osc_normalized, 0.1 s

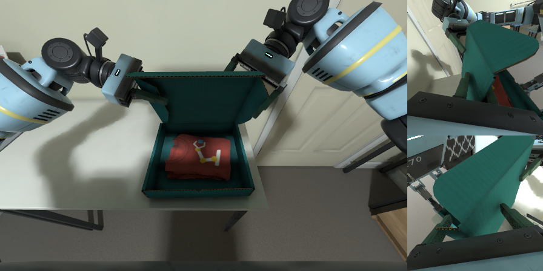R 522 -83 230, -42 61 -67, 64 72 25, 110. L 538 99 231, -9 -94 -34, -90 22 -37, 25. Base. Head 0 49. Camera 231 0 423, 66 0 -75, 0 -100 0

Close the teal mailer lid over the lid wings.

[0.000, 0.000, 0.000, 0.000, 0.000, 0.000, -0.99, 0.000, 0.000, 0.000, 0.000, 0.000, 0.000, 0.55, 0.000, 0.000, 0.000, 0.000, 0.000]
